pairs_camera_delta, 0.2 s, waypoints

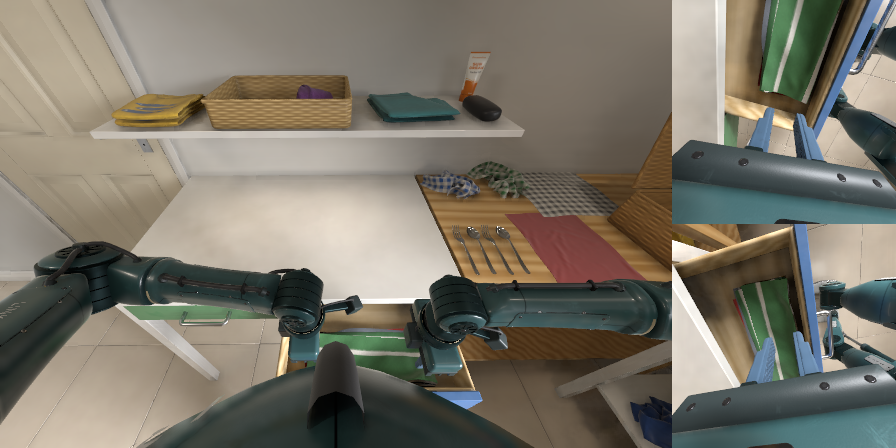R 166 257 475, 1 71 71, 1 71 -71, 26. L -53 239 492, -1 65 76, 2 76 -65, 28. Base. Head 0 43. Camera 1403, 0 -73 -68

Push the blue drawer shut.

R: position x=-2 y=+3 z=-2 | L: position x=-3 y=+0 z=+0 | base forward=+0 left=+0 turn_left=+0.0 | head pan=+0.1 tilt=-0.2
